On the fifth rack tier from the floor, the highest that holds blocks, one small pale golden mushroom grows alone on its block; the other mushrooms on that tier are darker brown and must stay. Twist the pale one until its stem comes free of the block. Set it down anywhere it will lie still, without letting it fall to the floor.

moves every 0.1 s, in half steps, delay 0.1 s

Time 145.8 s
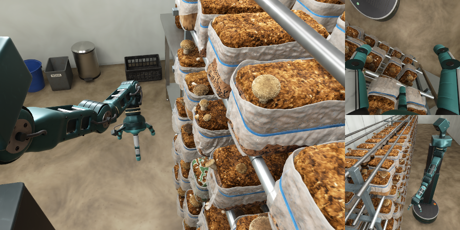C543 R457715436500600500482500598148t500416653i573542653m427542653e437637393

hold
R500502503503494497500t500506500i495497500m505497500
R503508506507482490500t500512500i490494500m510494500
R503510508511470483500t500511500i490494500m510494500
R505508510512458475500t500509500i491495500m509495500
R504494504513448468500t500506500i491495500m509495500
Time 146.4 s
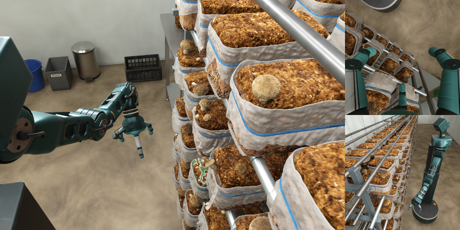C543 R458717437510599507463497593125t500429653i561535653m439535653e431645387

R505478494511440458500t500505500i491495500m509495500
R508450477509440451500t500505500i491495500m509495500
R510422460503444446500t500507500i491495500m509495500
R513398444499454448500t500508500i490494500m510494500
R514386437497466451500t500508500i490494500m510494500
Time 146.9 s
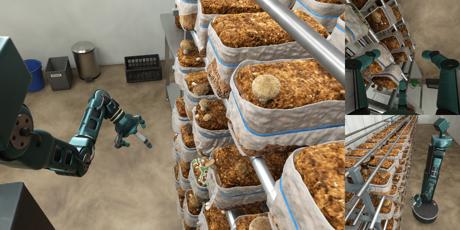C543 R461705433538589523427514567100t500438653i549528653m451528653e422660368

R517382434497478456500t500508500i490494500m510494500
R519382436496488461500t500508500i490494500m510494500
R520384437497496465500t500508500i489494500m511494500
R520384440497502468500t500510500i495497500m505497500
R522382441497508473500t500512500i495497500m505497500
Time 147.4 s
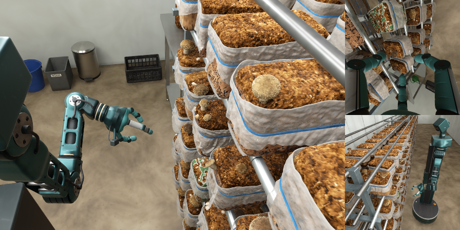C543 R466674416563573528428542555068t500451653i533519653m467519653e418667350

R523380442498512476500t500512500
R525380444498514479500t500505499i492495498m508495498
R526380442498516482500t500515495i479488492m521488492
R527380444498520485500t500504499i497498499m503498499
R530380446498524485500t500500501i507504502m493504502
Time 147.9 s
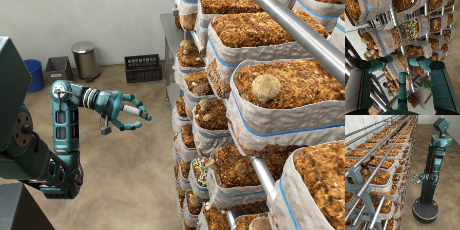C543 R473640399579559517444556562031t500470650i518510649m482510649e418665356

R532382448498526487500
R533382446497526492500
R536382443495526493500
R539384440497526494500
R540386439497526494500
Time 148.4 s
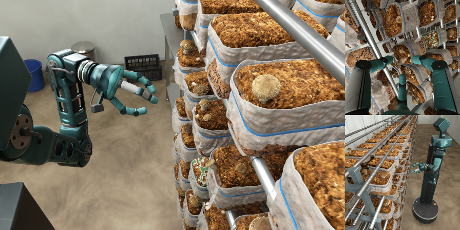C543 R480613386584554499461561570051t500466652i529517652m471517652e422656374

R541388435497524494500
R542390433498522493500
R545394430498520493500
R547394429497518492500
R549398426497516489500
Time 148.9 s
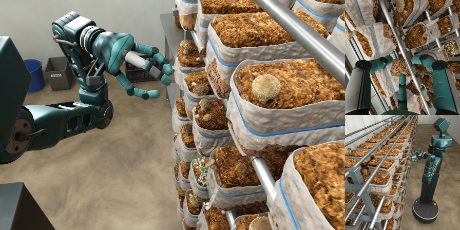C543 R491584368584551482478563575052t500466652i529517652m471517652e438635394

R548402427497512486500
R548408430496508483500
R544416440496504483500
R540428450496502483500
R531444463497500486500
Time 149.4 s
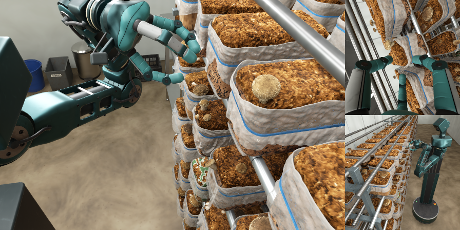C543 R503560350588540474492567574052t500466652i529517652m470517652e461613396

R524460474497498489500
R515476487
R507490495
R500498500
hold
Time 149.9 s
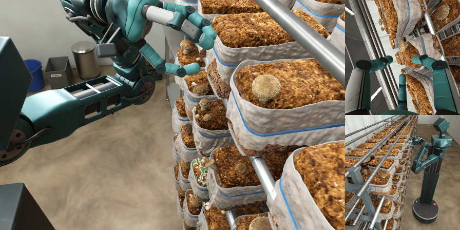C543 R508553345590534474496568573052t500466652i530517652m470517652e470607392

hold
R515506489497498500500
R538512473492496503500
R555518458487494505500
R562520454487492505500
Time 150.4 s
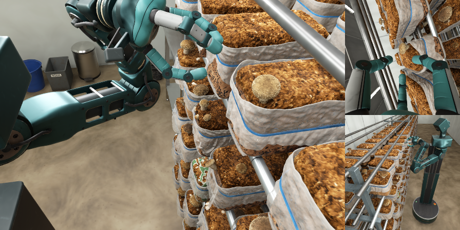C543 R513554342590534474493571570052t500466652i530517652m470517652e474608388

R554520462489494503500
R543516477489494503500
R529512492490496502500
R518508498493496502500
R511506500496498502500
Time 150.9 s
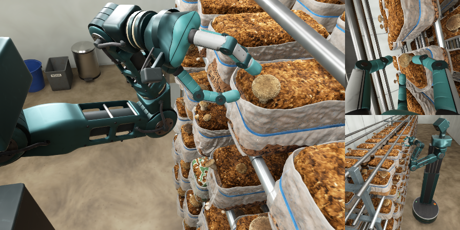C543 R524558335590534475488577562052t500466652i530517652m470517652e485615371

hold
hold
hold
hold
hold
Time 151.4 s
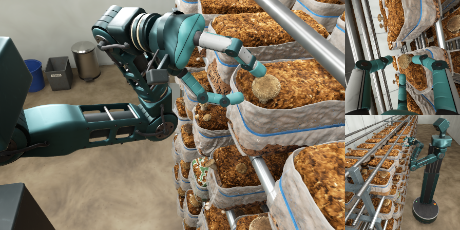C543 R526559335590535475487578561052t500466652i530517652m470517652e486616369

R499498501
R499498501
hold
hold
R508502497497500500500i499500500m501500500
R518506495494498500500t500504499i495497498m505497498
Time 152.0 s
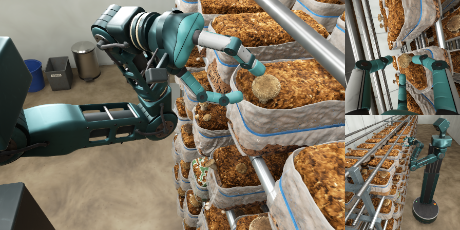C543 R525559335590535475487578561052t500466652i529517652m470517652e486617369

R528510493493498502500t500501500i499499500m501499500
R529512492493498502500t500504499i496497499m504497499
R525510493t500499501i502501501m498501501
R515508495
R507504498
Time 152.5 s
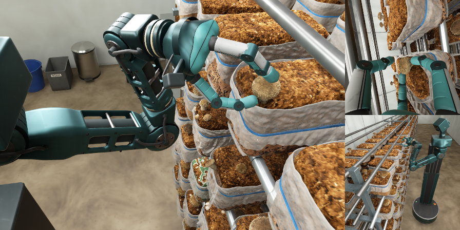C543 R532561333590534475485581557046t500468652i527516652m473516652e487621363

hold
hold
Rt500504500i498499500m502499500
Rt500506500i496498500m504498500
Rt500506500i496498500m504498500
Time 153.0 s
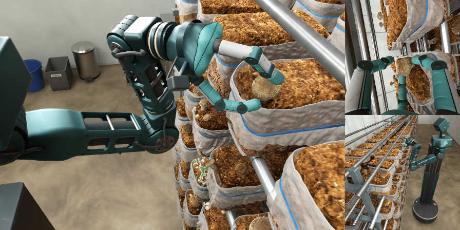C543 R532561333590534475486581557046t500469653i528516652m472516652e487621363

Rt500506500i496498500m504498500
Rt500506500i496498500m500500499
Rt500506500i499500500m499500500
Rt500506500
Rt500506500
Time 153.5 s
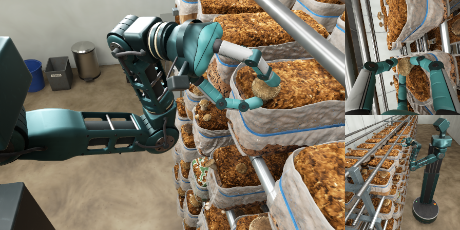C543 R532561333590534475486581557036t500480653i525514653m473515653e487621363

Rt500506500
Rt500506500
Rt500506500
Rt500502499i498499499m502499499
Rt500506496i491495496m509495497
R500500500t500511493i484491493m515491493
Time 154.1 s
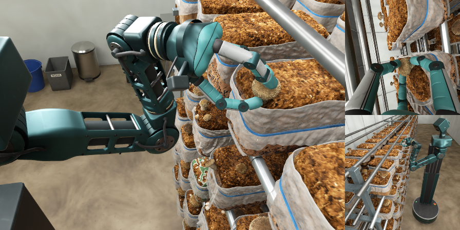C543 R532561333591534475486581557031t500487653i524514652m474515653e487621363

Rm515491494
R499498501503506503500
R499498501505514507500
R500498503506524511500
R502498504508532512500t500511494i483491492m517491493
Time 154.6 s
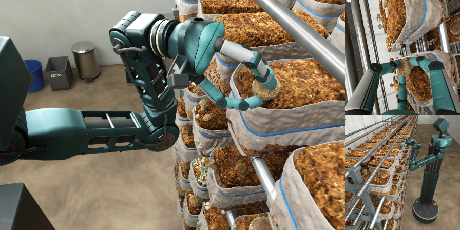C543 R533561333589537471486579559028t500488652i523513652m475515652e487620364

R502496504509536514500t500513493i481490491m518490492
R501494501509536514500t500515492i479488490m519489492
R501490499509534511500m518490493
R498488496507530510500i479488489
R497490497507522510500t500511494i483490491m515492494
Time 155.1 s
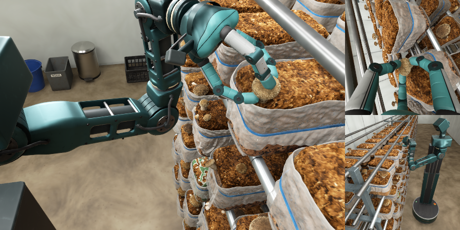C543 R533560333571549449497574568026t500489651i522513652m477513651e487610372

R497490497505516507500t500509496i486492494m512494496
R497490497503510506500
R500494497503506503500i486492493
R501496499501502501500
hold
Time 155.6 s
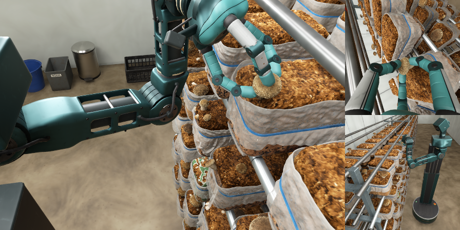C543 R532558333562554444501571570026t500488652i522513652m476514652e488605372

hold
R497500500
hold
R502500504492496500500
R503502508484492499500
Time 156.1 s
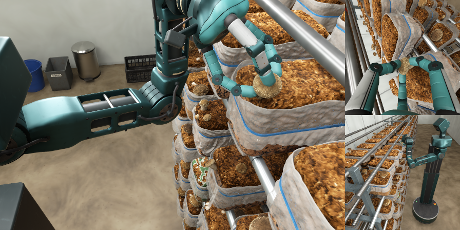C543 R532558332562554444501571570026t500488652i522513652m476514652e488605372

R503502508482488499500
R503500508482488499500
R506500514480488501500
R508502521480488501500
R511502524480488501500
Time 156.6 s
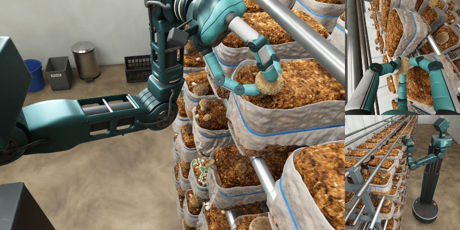C543 R533558335567546442495581558026t500488652i522513652m477514652e485612373

R511502524479488499500
R511502524479486499500i487491494
R511502524479486499500i487491494
R511502524479488499500i488491494
R511504524479488499500t500511494i489492494
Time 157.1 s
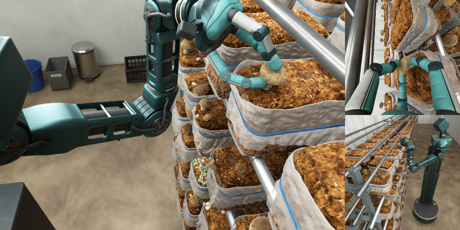C543 R536558341574535443489590541025t500487652i521512651m477513652e481619374

R511506524479486499500i489492494
R509506522479486499500i489492494
R506506517483488501500i489491495
R503506508490494499500i489491495
Ri490491495
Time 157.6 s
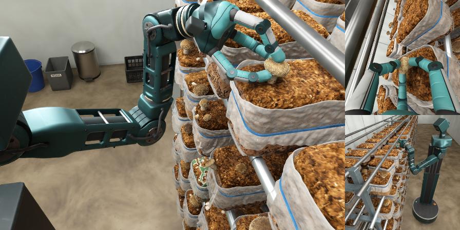C543 R539560347580525446485596522025t500487652i521512651m478513652e477627372

Ri490491495
Ri490491495m510493496
Ri490491495
Ri490490495
Ri490490495m510493496
R501500499i490490495m510493496
Ri490490495m510493496
Ri490490495m510493496
Ri490490495m509493496
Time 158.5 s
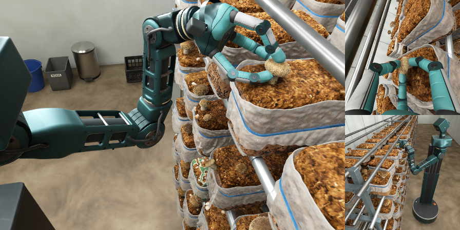C543 R539560347581524446486597521026t500487652i521512652m477513652e477627372

Ri490490495m509493496
Ri490490495m509493496
Rt500506497i495495498m505496498
Rt500499500i499500500m501500500
Ri501500500m499500500
Rt500499500i501501500m498501500
Rt500499500i502501500m498501500
Rt500498500i502501500m498501500
Rt500487500i508505500m493504500
Rt500482500i511506500m490506500
